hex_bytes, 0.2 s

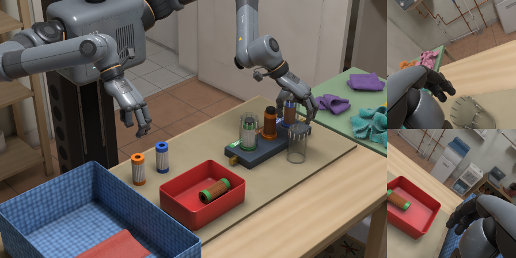R -162 912 1439, 0 100 0, 65 0 -76, 49, tips 17 14 123, 26 79 125, 6 80 125, -13 40 67. L 293 1000 1628, 1 100 0, -95 0 32, 67, tips 17 -4 124, 27 -89 125, 6 -88 124, -13 -41 62. Base. Camera 1990, 0 54 84, 100 1 0

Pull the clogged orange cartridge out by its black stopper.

8008008008008008007DC80080080080080080080080080080080080071E9C872A7EF7FFB164CA800800800800800800800800800801806819800800800
